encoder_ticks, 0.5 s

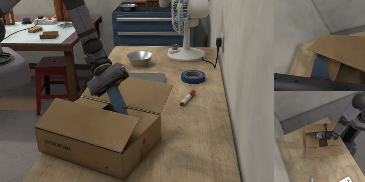R joints 37 38 124 75 -43 -152, 307 -407 127, -8 -76 -64, -59 56 -58, 0. Torso joints 815. Camera -191 -1176 642, 52 74 -42, 81 -59 -4
2464,2484,3464,2898,1559,315,0,815

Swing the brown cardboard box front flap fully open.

2503,2386,3528,2862,1564,318,0,815
